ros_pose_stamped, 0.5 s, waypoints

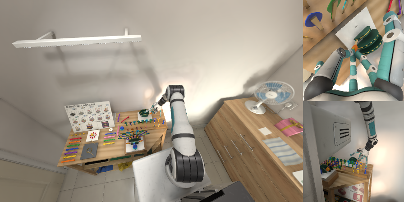R 668 -73 90, 10 52 -85, 98 -18 1, 1, tips 0 -7 146, 98 -32 140, 7 6 147, -6 6 147, -99 -32 140. Base. Camera 19 160 1038, 63 -22 -74, -32 -95 0
pose: {position: {x: 0.6683, y: -0.0730, z: 0.0899}, orientation: {x: -0.737, y: -0.618, z: -0.212, w: 0.172}}
gripper: {position: 0.0007}
thumb: {thumb_x: 0.0000, thumb_y: -0.0075, thumb_z: 0.1462}
index: {index_x: 0.0985, index_y: -0.0318, index_z: 0.1397}
middle: {middle_x: 0.0071, middle_y: 0.0063, middle_z: 0.1472}
ring: {ring_x: -0.0056, ring_y: 0.0059, ring_z: 0.1473}
little: {little_x: -0.0988, little_y: -0.0319, little_z: 0.1399}
base: {forward: 0.0000, left: 0.0000, turn_left: 0.000}

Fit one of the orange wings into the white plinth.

pose: {position: {x: 0.6658, y: -0.0701, z: 0.0925}, orientation: {x: -0.741, y: -0.613, z: -0.230, w: 0.151}}
gripper: {position: 0.0000}
thumb: {thumb_x: 0.0000, thumb_y: -0.0040, thumb_z: 0.1448}
index: {index_x: 0.0986, index_y: -0.0317, index_z: 0.1396}
middle: {middle_x: 0.0028, middle_y: 0.0038, middle_z: 0.1447}
ring: {ring_x: -0.0019, ring_y: 0.0018, ring_z: 0.1443}
little: {little_x: -0.0989, little_y: -0.0319, little_z: 0.1398}
base: {forward: 0.0001, left: -0.0001, turn_left: 0.000}
